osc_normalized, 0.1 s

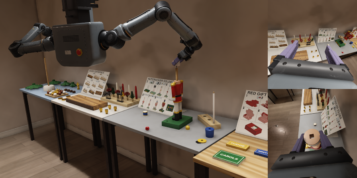R 416 -502 1247, 17 75 -64, 98 -22 0, 48. L 385 452 1428, 69 -55 -48, -62 -78 0, 94. Base. Camera -1369 -1187 1532, 84 49 -23, 49 -87 -7

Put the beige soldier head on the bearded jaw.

[0.000, 0.000, -0.029, 0.000, 0.000, 0.000, 0.18, 0.000, 0.000, 0.000, 0.000, 0.000, 0.000, -1.00, 0.000, 0.000, 0.000]
